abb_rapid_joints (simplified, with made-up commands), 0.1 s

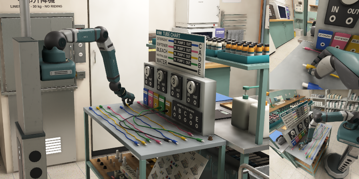R joints -28 81 83 -32 47, 606 333 21, 7 54 -84, 99 -14 0, 3, tips 17 34 124, 16 60 125, 7 45 63. Torso joints 879. Camera -388 -2023 707, 40 89 -22, 91 -41 0
MoveAbsJ [-28.2,81.0,83.3,-32.1,47.5], v10, fine, tool0;
g_MoveTo 3.0;
Set_thumb [16.7,34.2,123.7];
Set_index [15.9,59.8,124.7];
Set_middle [6.8,44.7,62.5];
Set_torso [879.5];

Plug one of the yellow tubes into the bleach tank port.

MoveAbsJ [-28.1,80.0,84.5,-32.3,47.4], v50, fine, tool0;
g_MoveTo 0.0;
Set_thumb [17.6,45.0,120.6];
Set_index [17.7,48.8,121.4];
Set_middle [6.8,44.8,62.7];
